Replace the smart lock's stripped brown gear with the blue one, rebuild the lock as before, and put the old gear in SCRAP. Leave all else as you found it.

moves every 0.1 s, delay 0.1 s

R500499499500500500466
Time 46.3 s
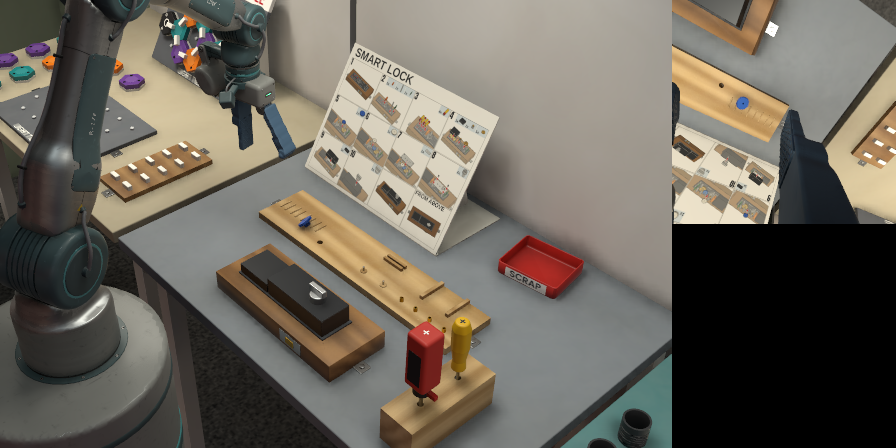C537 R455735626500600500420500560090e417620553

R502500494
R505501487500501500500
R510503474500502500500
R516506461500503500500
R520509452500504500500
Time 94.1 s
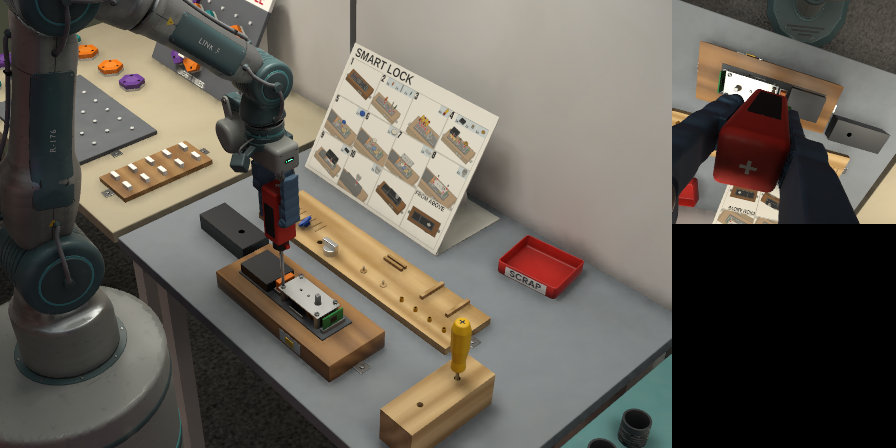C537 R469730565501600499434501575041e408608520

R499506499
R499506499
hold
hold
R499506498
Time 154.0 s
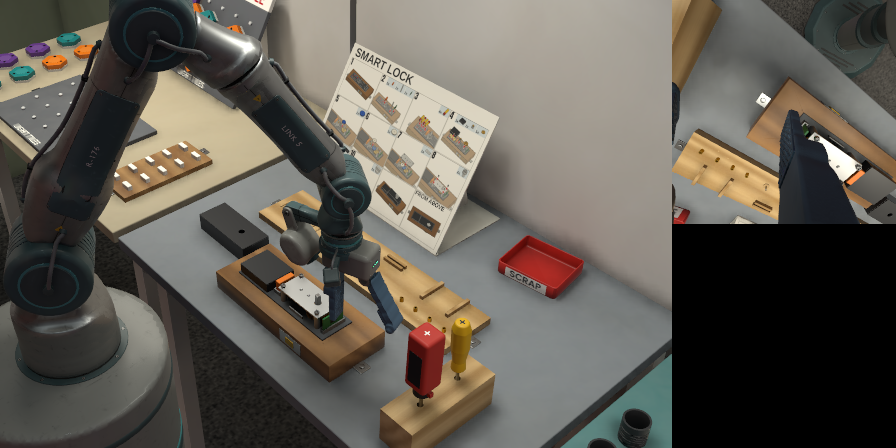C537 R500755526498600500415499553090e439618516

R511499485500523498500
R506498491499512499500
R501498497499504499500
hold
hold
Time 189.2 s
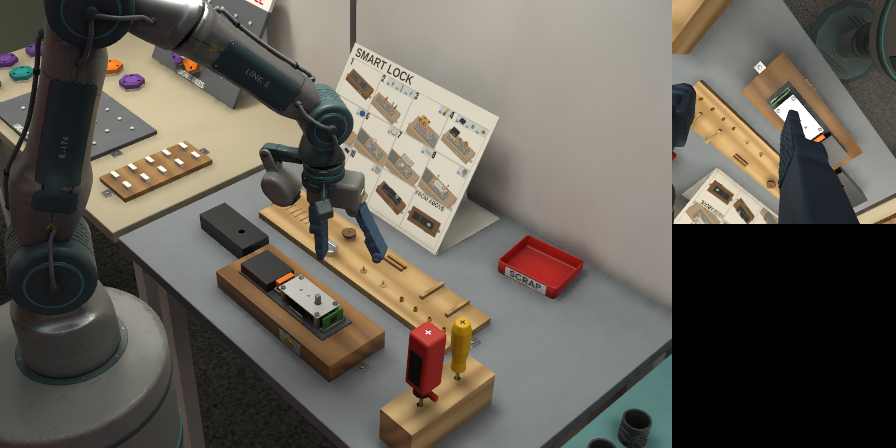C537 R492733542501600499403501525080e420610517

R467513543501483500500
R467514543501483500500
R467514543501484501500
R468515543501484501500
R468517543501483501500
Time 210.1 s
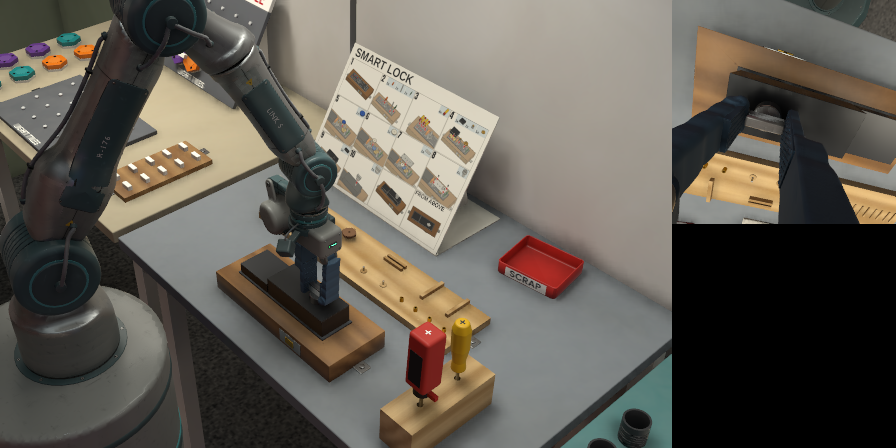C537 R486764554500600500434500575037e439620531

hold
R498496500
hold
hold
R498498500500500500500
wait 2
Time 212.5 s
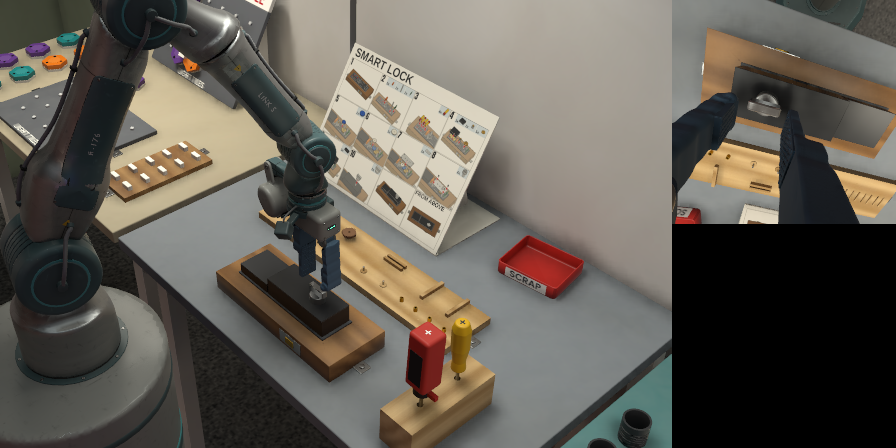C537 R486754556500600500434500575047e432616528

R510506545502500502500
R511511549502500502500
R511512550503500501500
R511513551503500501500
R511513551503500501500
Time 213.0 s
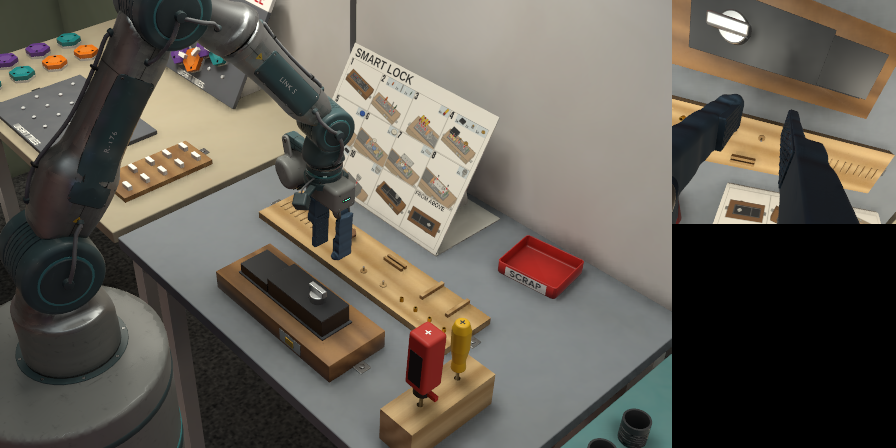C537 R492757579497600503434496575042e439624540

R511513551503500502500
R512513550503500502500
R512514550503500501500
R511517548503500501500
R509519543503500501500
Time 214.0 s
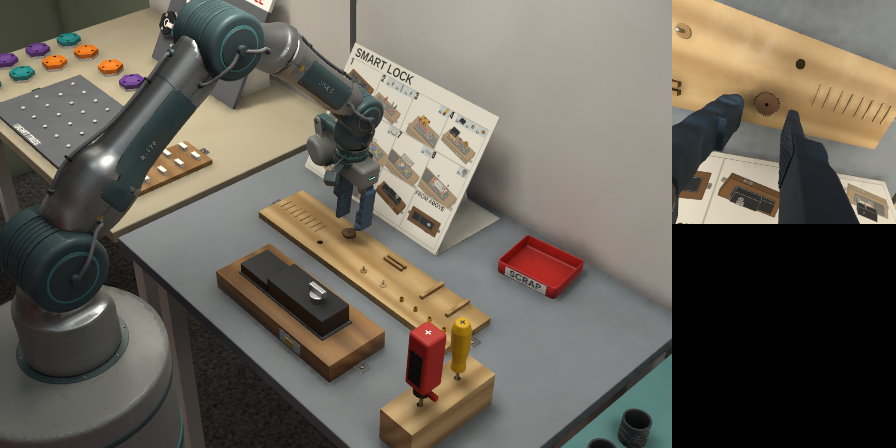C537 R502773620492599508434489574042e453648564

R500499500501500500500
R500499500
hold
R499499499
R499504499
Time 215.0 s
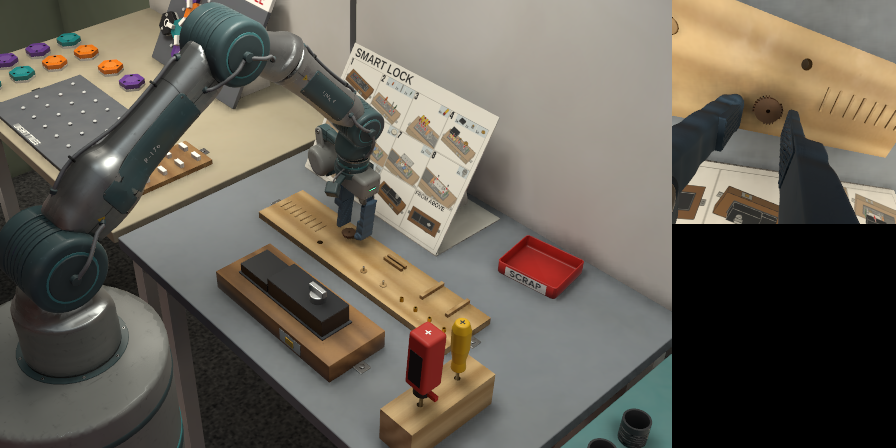C537 R502779620492599509434488574042e455652566

hold
hold
hold
R499499499500500500460
R499499499500500500460
R499499499500500500460
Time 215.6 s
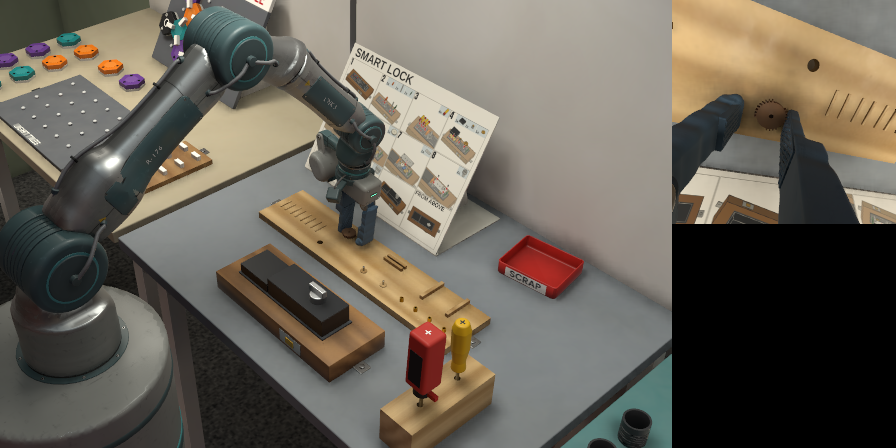C537 R503781620492599509434488574042e456653566

hold
R499499500500500499472
hold
R499498500500500500500
hold
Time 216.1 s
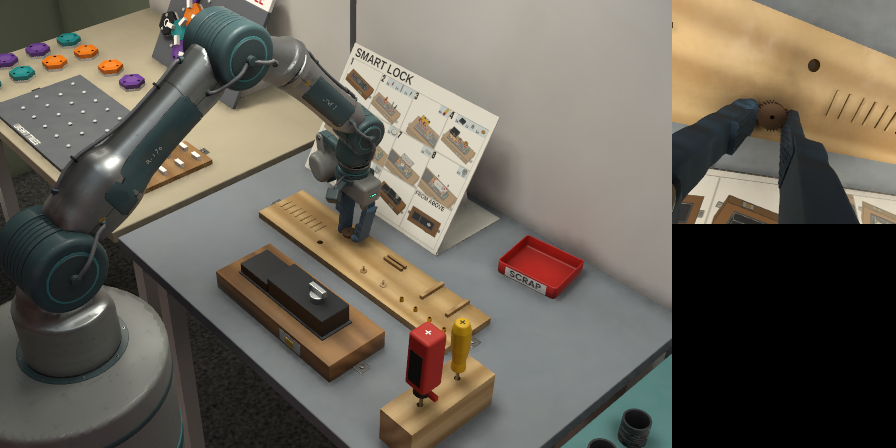C537 R503782620492599509434488574028e456653566

hold
R499499499
hold
R499494499
R499486500
R504475497500498499500
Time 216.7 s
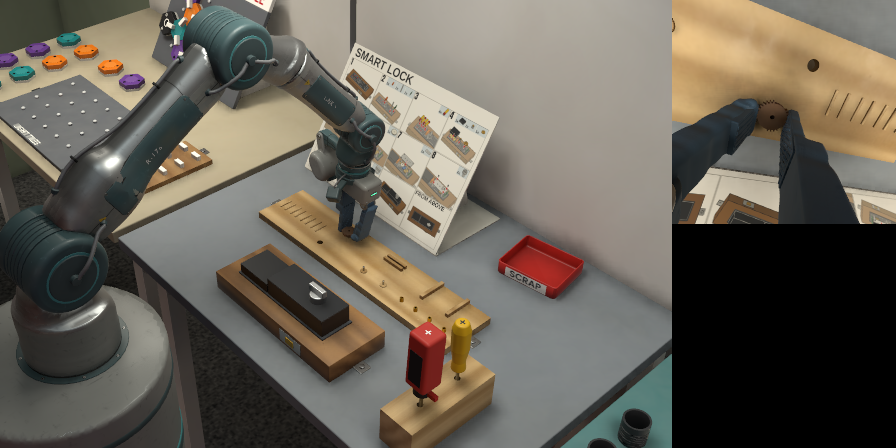C537 R503780620492599509434488574028e455653566

R511464492500495497500
R522464487500491495500
R532474481499486493500
R539486479498484492500
R542491478499483491500
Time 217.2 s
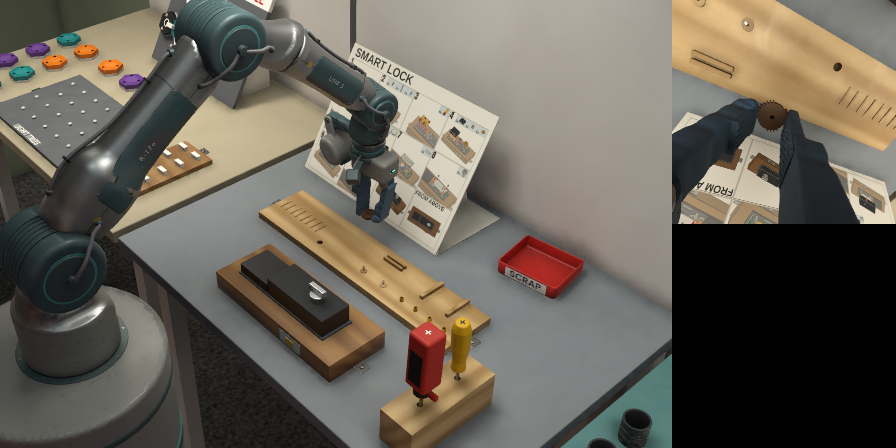C537 R514766614499600508422494562028e454646560

R541495478499483490500
R541495478499483490500
R540496477499483490500
R541496478499483490500
R540495478499483490500
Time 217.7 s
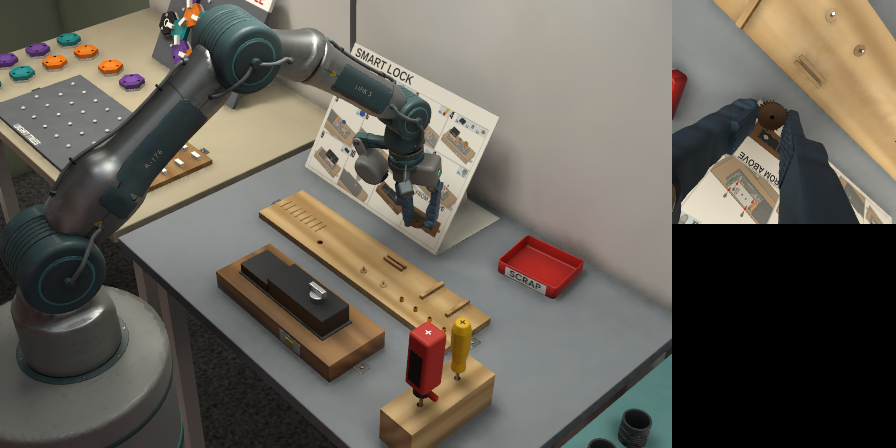C537 R536764602513599508407509535028e460647553

R540495478499483490500
R541495479500483490500
R541495480500484490500
R544496482500484490500
R548498486499485491500
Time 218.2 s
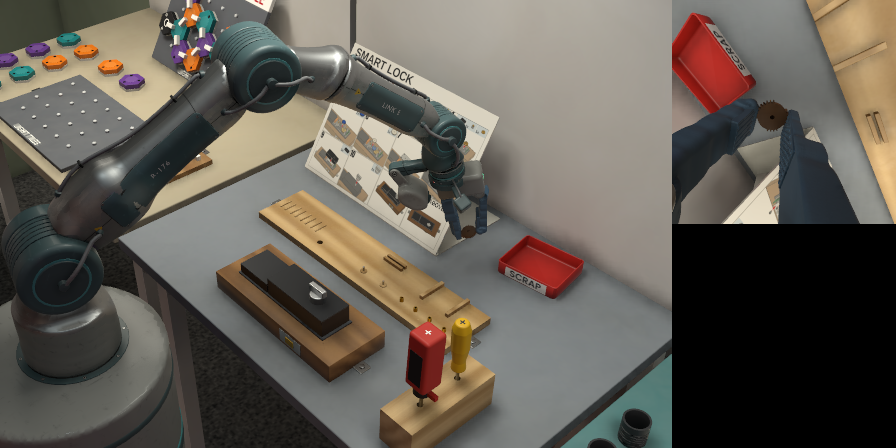C537 R559762591526596513404526505028e467651546

R552501493499487492500
R554504503500491494500
R549509511500495496500
R541517515
R527521514
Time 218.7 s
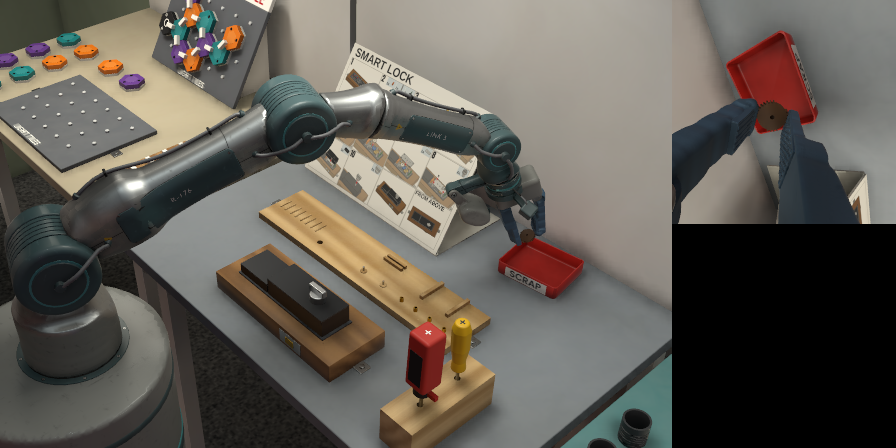C537 R586765591532593517407534487028e480671544

R513521509
R503513504
R499505501501500499500
hold
hold
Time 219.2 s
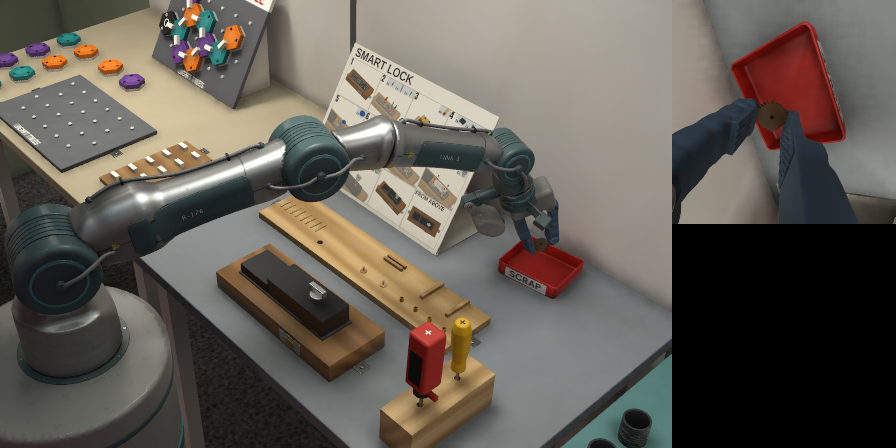C537 R593773594533592518408536488028e485690547

hold
hold
R497498500
R496498500
hold
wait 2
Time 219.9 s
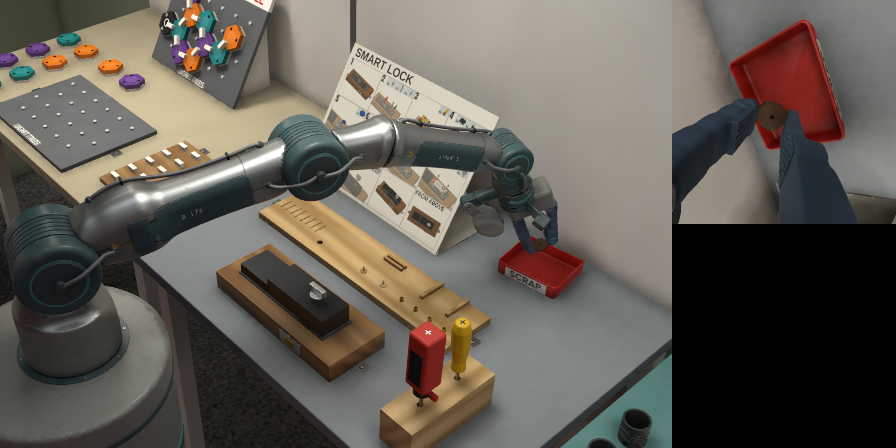C537 R592773594533593518407536488028e485690547

R500507498
R502515497
R502522497
R500521499
R498517499
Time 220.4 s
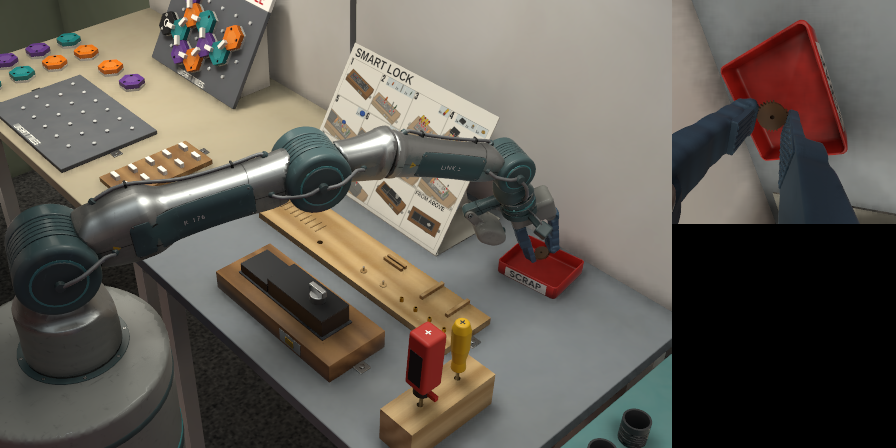C537 R593779594533593518407535487028e486696546

R497510499
hold
hold
hold
R497499499500500500514
hold
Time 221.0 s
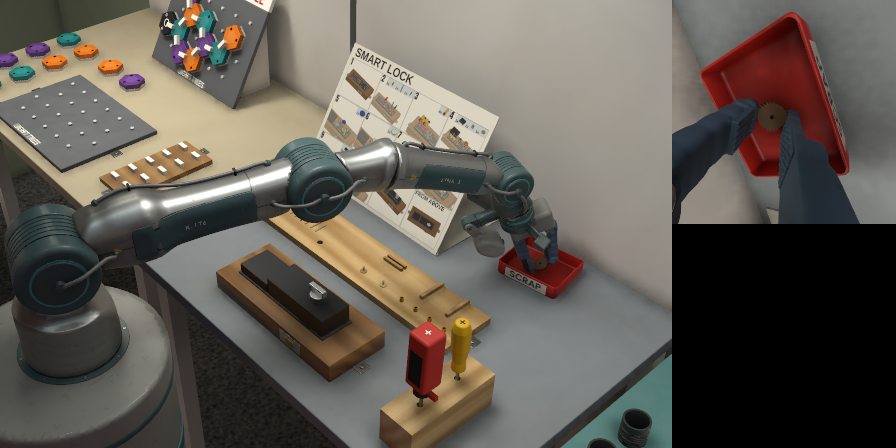C537 R594784594533593518407536488028e486700547

hold
hold
hold
hold
hold
hold
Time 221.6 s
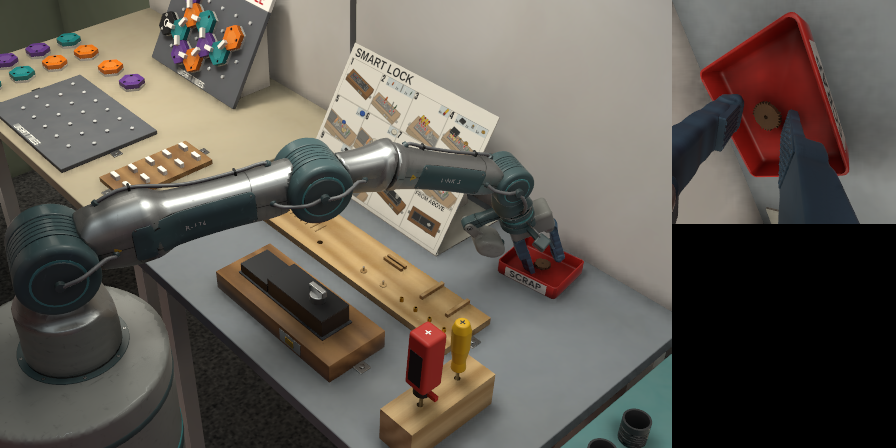C537 R594784594533593518407536488042e486700547

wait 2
R496492499
R495484499
R495469499
R494458498
R489452492
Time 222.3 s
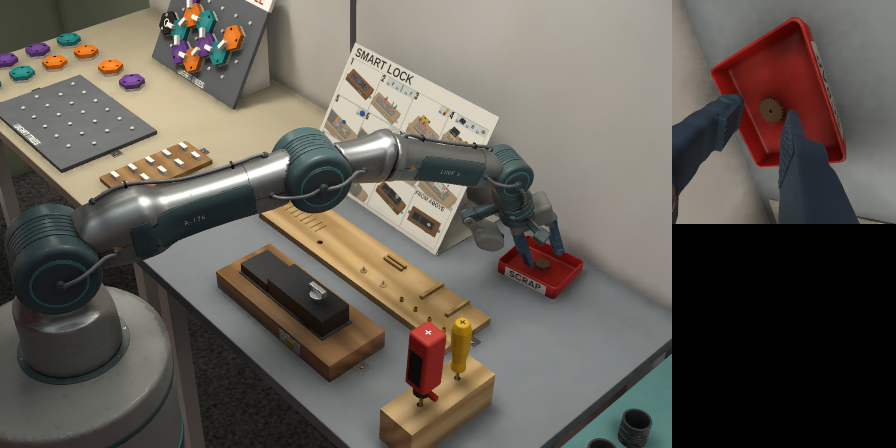C537 R593779594533593518407536488042e486694546

R483454486
R478459481
R475466480
R479475484
R486484490
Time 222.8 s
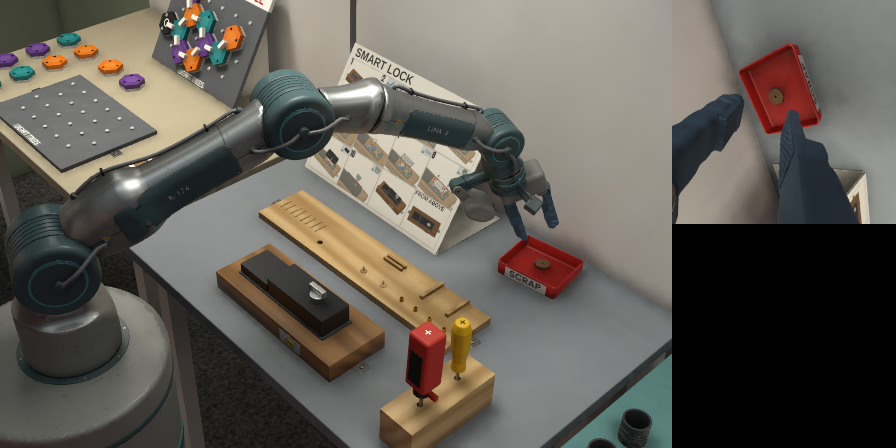C537 R584757586534592518408536488042e479665541

R493493495
hold
hold
hold
hold
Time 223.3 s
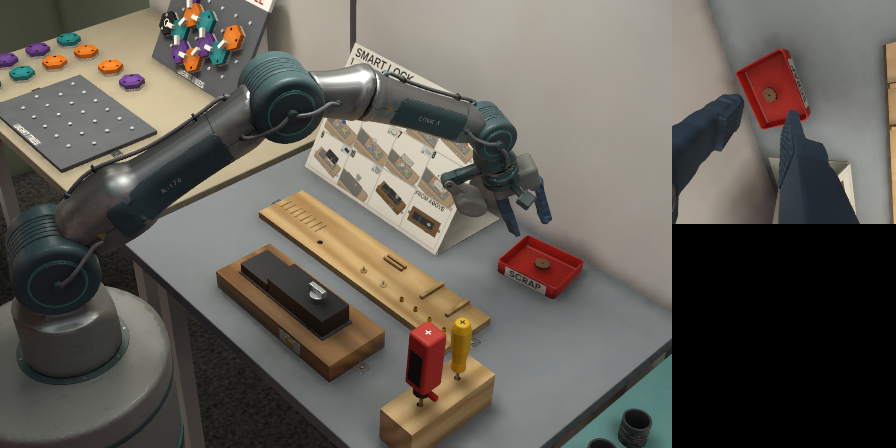C537 R581753584533593518407536488042e476659540

hold
R499497500
hold
hold
hold
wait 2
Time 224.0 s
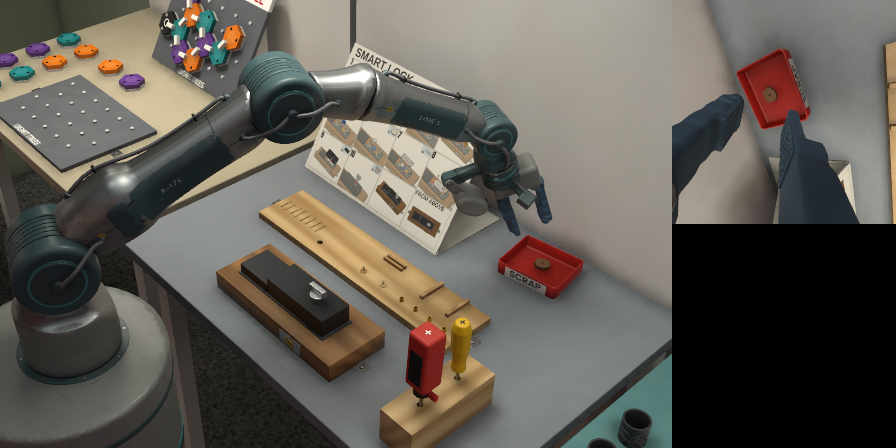C537 R581753584533593518407536488042e476659540

hold
hold
hold
hold
hold
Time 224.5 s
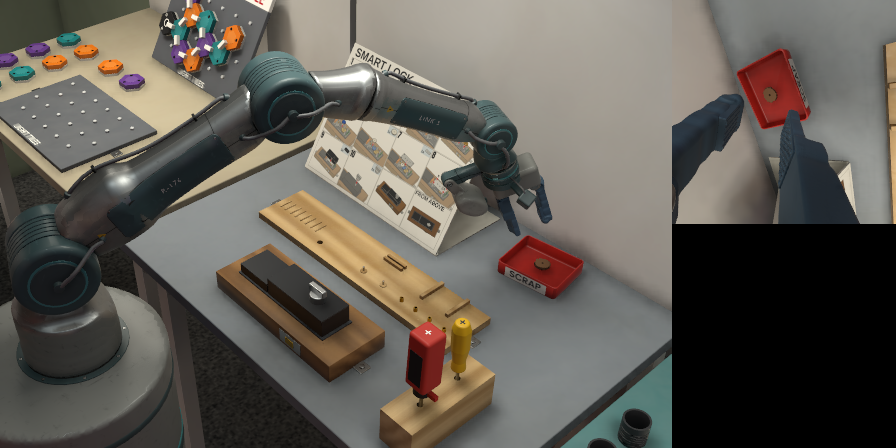C537 R581753584533593518407536488042e476659540

done
